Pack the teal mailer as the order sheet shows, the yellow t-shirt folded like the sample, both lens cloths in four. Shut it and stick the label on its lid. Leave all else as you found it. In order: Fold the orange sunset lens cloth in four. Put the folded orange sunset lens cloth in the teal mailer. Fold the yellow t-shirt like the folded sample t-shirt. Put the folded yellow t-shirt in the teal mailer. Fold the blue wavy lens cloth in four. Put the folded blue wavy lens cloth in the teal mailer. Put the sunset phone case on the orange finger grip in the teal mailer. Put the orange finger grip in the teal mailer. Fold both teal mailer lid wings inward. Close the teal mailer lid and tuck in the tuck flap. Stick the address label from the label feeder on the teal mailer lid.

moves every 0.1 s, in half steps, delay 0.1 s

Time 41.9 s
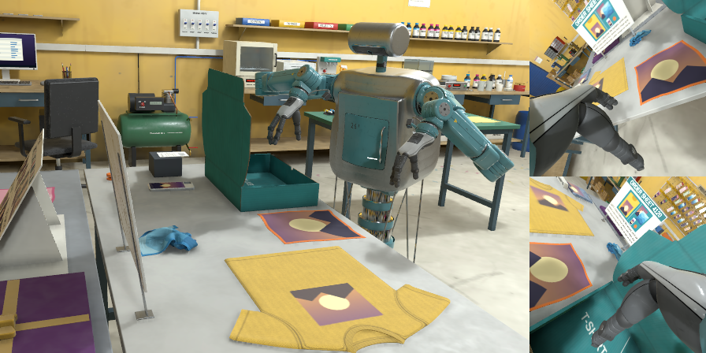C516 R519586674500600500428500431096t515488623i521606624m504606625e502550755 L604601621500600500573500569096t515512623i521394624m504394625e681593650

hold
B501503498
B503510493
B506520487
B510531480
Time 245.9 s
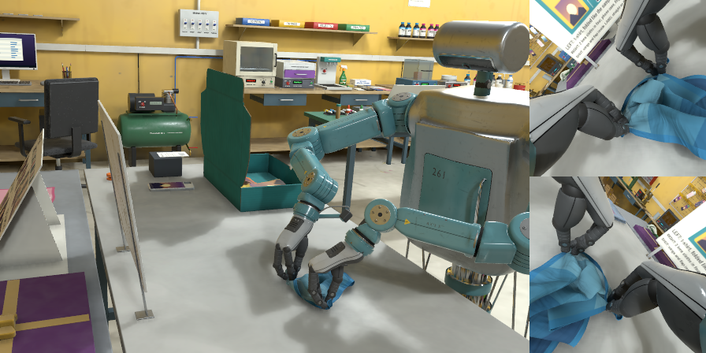C516 R517638532500600500429500430000t516536626i521546624m504550627e530580622 L534639505500600500599500517000t516463626i522449626m504452626e626592482

Rt501515495 Lt500488496i499508497m501504498
Ri499494497 Lt501485495i499509496m501505497
hold
Ri499495498
Lm500504498
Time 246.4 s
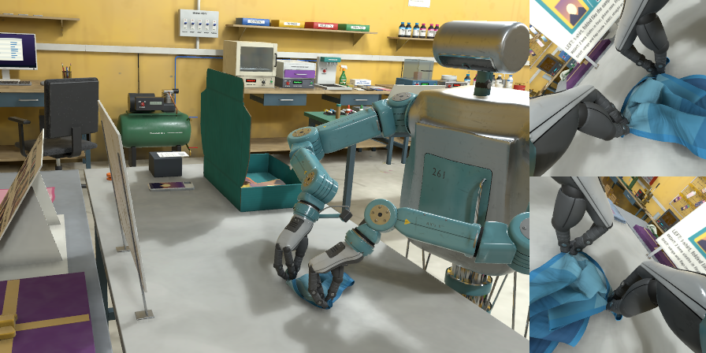C516 R517638532500600500429500430000t515536625i521544623m504549626e530580622 L534639505500600500599500517000t516464625i522451625m504453625e626592482

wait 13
R500500503 L499496498
R500492503 L499488498
R498484501500498500500 L497478497500502500500
R500476500 L497472497
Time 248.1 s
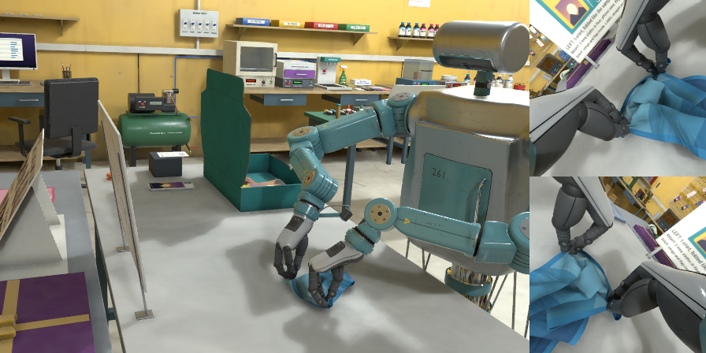C516 R517637532500600500429500430000t515537625i521545624m504548626e529580623 L534638504500600500599500517000t516464625i522451625m504453626e626591481

R500470500500498500500 L499468496
R500466500500498500500 L499466496
R498464501500496500500 L499466496500502500500
R498462501500496500500 L500462497
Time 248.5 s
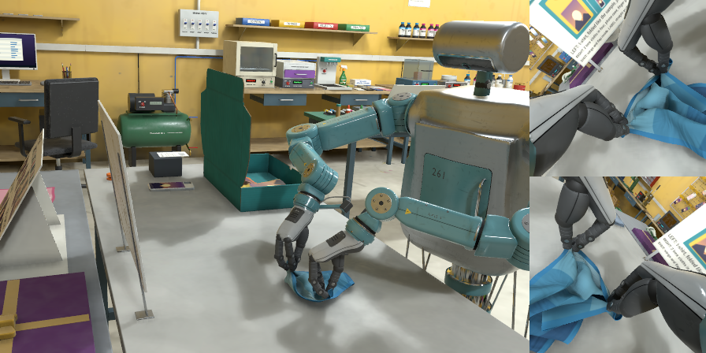C516 R517633532500600500430500429000t515537625i521545624m504548626e529577623 L534632504500600500599500516000t516464625i522451625m504453626e625589480

R497458503500496500500e490472506 L502456496501502502500
R498452504500496500500 L503452495501504502500
R498446507498494501500 L505446493
R496440508497494503500 L505440493500504503500
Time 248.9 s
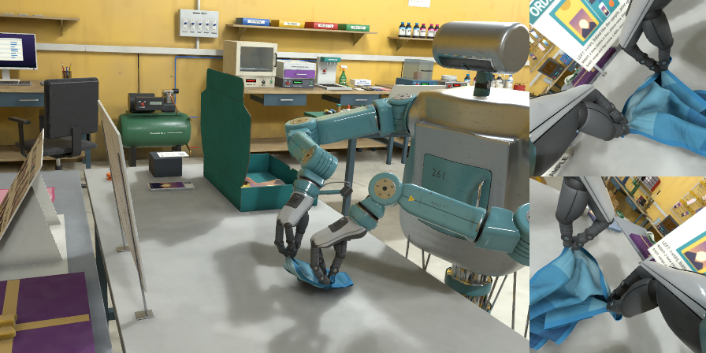C516 R517623533500600500432500426000t515537625i521545624m504548626e527572625 L534622503499600500599501514000t516464625i522451625m504453626e625586478

R495434510497494503500 L505436493498504504500e501468483
R496434508497492503500 L505436493498504504500e501466483
R495438507497494503500 L505438493500504503500
R497442505497494503500 L503442495500504503500
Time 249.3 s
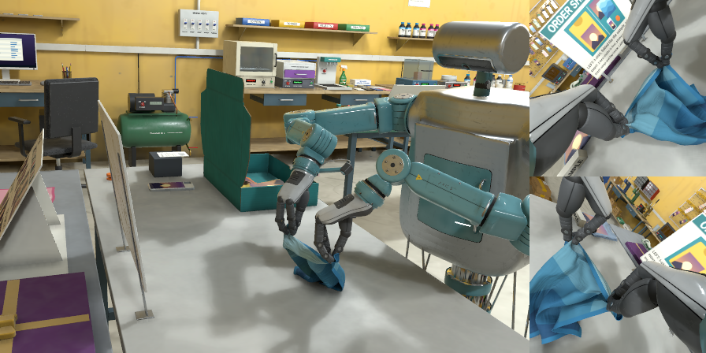C516 R516609535498600497436497423000t515537625i521545624m504548626e525566628 L535609501497600499599503511000t516464625i522451625m504453626e625579474

R495444504497496503500 L502444493500502506500
R494446502497496503500 L501446492
R493446501497496503500 L499446493500500503500
R492444499497496503500e498470501 L495444494500502506500
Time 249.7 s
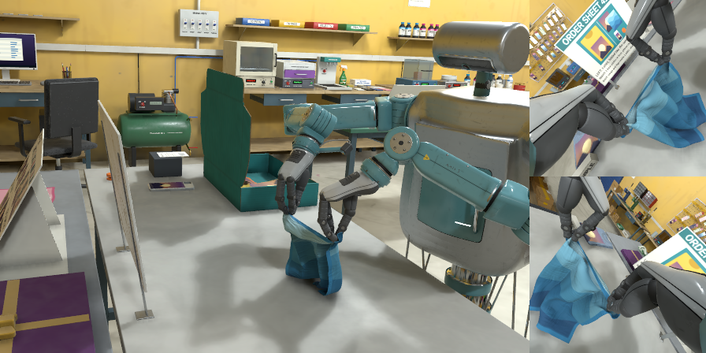C516 R515597535496600495439493421000t515537625i521546624m504548626e525561630 L535597500494600499599506509000t516464625i522451625m504453626e625574473

R490446498496498501500e498470501 L495446494500502506500
R490448498496498501500 L494448492500500506500
R489452496495498504500 L492452491
R489454496495498504500 L491454492498500504500
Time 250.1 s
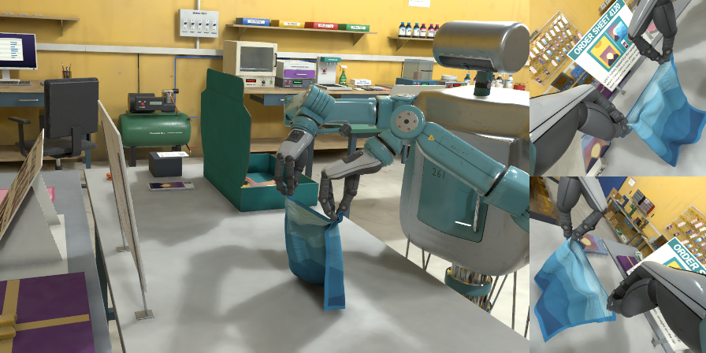C516 R513586535495600492441490420000t515538625i521545624m504548626e524556630 L534586499490599499599510509000t516464625i522451625m504453626e624569472

R490458498497498503500 L492458494498502504500
R492464499498498501500 L495464494
R493472498498498501500 L496472495500500503500
R496482498 L496480495
